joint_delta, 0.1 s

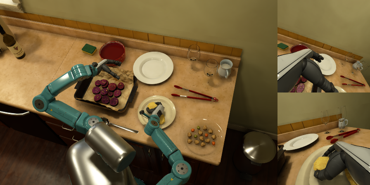R joints 92 -10 -94 88 -152 52 -49, 453 292 18, -9 77 -63, 99 11 -1, 31, tips 15 14 124, 16 76 126, 6 45 65. L joints 88 133 -31 131 110 -65 106, 342 433 299, 71 -47 -53, -41 -88 23, 96, tips 15 12 123, 21 -106 124, 4 -106 125. Torso joints 216. Camera 192 -435 1421, 14 52 -84, 89 -43 -12

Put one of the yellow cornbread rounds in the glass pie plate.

R500500500499500500500480t500507499i500493499m500500500
